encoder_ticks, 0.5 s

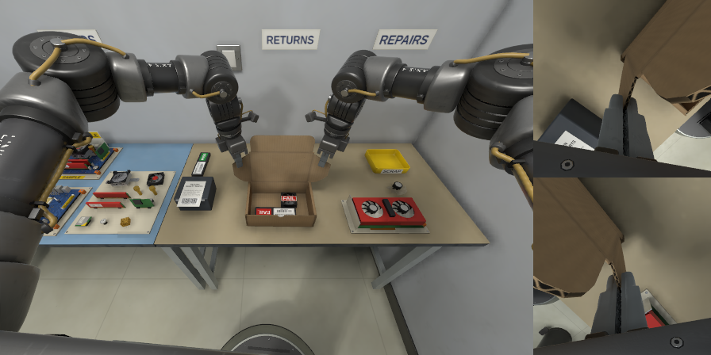R joints 104 13 -112 72 -71 19 -98, 630 -143 188, 4 8 -100, 92 -39 1, 2. L joints 105 14 -111 79 -70 16 -84, 610 132 187, 6 -8 -100, -86 -51 -1, 2. Torso joints 744. Base. Head 4 47. Camera 130 6 640, 68 5 -73, 7 -100 0
3231,2200,778,2863,1236,2263,938,2,3239,2212,785,2946,1250,2232,1098,2,744,0,0,2048,2094,2583

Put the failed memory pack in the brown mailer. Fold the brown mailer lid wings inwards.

3230,2224,807,2957,1238,2191,1244,0,3243,2214,795,3017,1251,2177,1401,0,744,0,0,2048,2092,2584
